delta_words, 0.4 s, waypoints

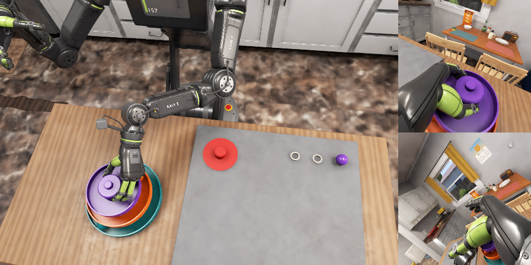R -469 496 507, 92 5 -40, -39 -18 -91, 96, tips 15 -12 123, 21 106 124, 4 106 125, -13 107 122, -28 104 102. L -324 813 236, -65 65 -41, -52 2 86, 62, tips 21 -9 125, 25 -85 125, 8 -85 125, -10 -43 56, -22 -42 51. Base. Camera 939, -8 89 44, 100 9 0

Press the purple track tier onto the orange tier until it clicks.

R left 1 down 1 near 3 tipaway 0 L up 8 near 1 tipaway 2 ccw 1 tipright 1 close 15t500444480i495532494m497528492r500500500l500500501 B500500500
